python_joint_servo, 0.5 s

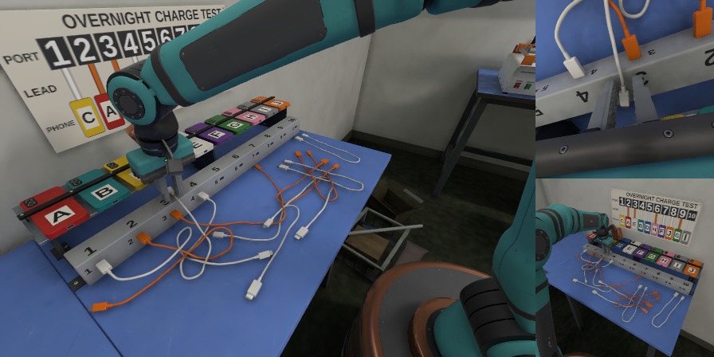R joints 12 11 101 -5 60 29, 760 -167 71, 11 -10 -99, 64 77 0, 20. Camera 526 227 403, 4 -80 -59, -100 -4 -2
arm.servo_j([0.214, 0.199, 1.764, -0.079, 1.042, 0.510])
arm.gripper.move(0.020)

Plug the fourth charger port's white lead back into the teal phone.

arm.servo_j([0.194, 0.173, 1.812, -0.218, 0.902, 0.700])
